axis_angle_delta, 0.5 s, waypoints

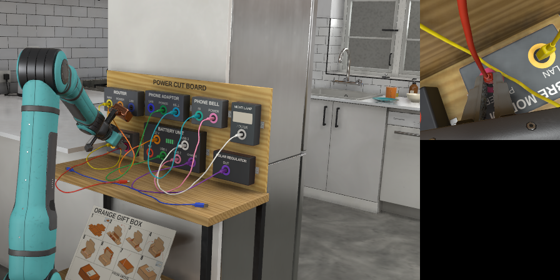R 692 506 72, 79 26 -56, -14 96 24, 10. Camera -526 -1259 545, 68 70 -20, 72 -69 4

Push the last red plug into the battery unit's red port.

position: 0.3 -0.2 0.0; rotation: 1.00 0.02 -0.04 0.2; gripper: 2.4
